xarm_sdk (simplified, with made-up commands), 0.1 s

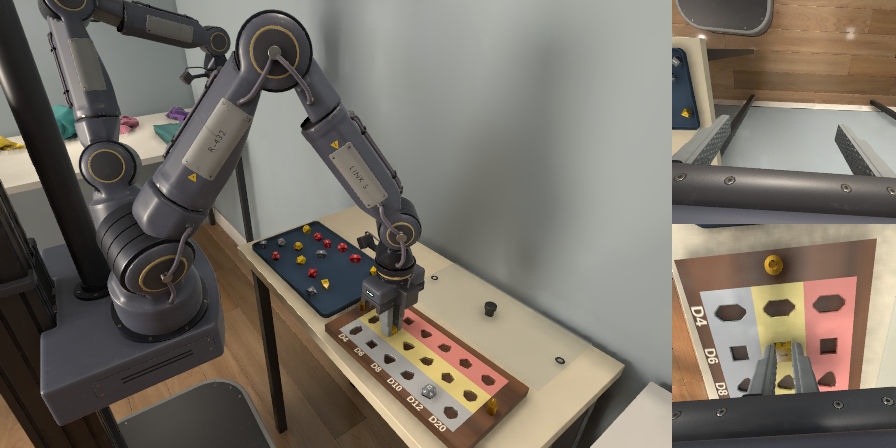R 416 -357 814, 0 0 -100, 100 9 0, 15. L 371 329 1039, 0 0 -100, 0 100 0, 110. Base. Camera 32 -793 1363, 46 74 -49, 84 -53 -2
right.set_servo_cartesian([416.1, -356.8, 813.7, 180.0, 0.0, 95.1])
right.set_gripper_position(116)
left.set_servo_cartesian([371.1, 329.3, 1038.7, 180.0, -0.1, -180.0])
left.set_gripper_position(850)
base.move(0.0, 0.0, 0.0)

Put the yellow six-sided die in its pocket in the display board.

right.set_servo_cartesian([415.9, -356.7, 813.4, 179.9, 0.0, 95.0])
right.set_gripper_position(232)
left.set_servo_cartesian([371.1, 329.2, 1038.7, 179.9, -0.1, -180.0])
base.move(0.0, 0.1, 0.0)
